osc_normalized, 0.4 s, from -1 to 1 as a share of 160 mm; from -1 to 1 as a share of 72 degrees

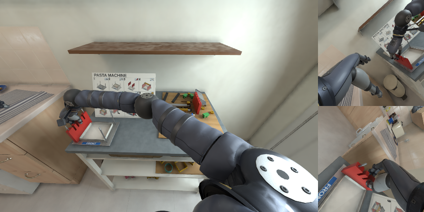R 708 105 96, 22 -15 -96, 58 82 0, 11, tips 15 34 124, 24 60 125, 7 60 124, -10 43 56, -22 41 51. L 694 322 253, 24 -29 -93, -59 71 -38, 96, tips 15 12 123, 21 -106 124, 4 -106 125, -13 -107 122, -28 -104 102. Base. Head -33 39. Camera 122 -47 537, 65 -43 -63, -55 -84 0

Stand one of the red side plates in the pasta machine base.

[0.002, 0.004, -0.027, 0.000, 0.000, 0.000, 1.00, 0.000, 0.000, 0.000, 0.000, 0.000, 0.000, 0.000, 0.000, 0.000, 0.000, 0.000, 0.000, 0.000, 0.000, 0.000, 0.000, 0.000, 0.000, 0.000, 0.000, 0.000, -1.00, 0.000, 0.000, 0.000, 0.000, 0.000, 0.000, 0.000, 0.000, 0.000, 0.000, 0.000, 0.000, 0.000, 0.000, 0.000, 0.000, 0.000, 0.000, 0.000, 0.000]
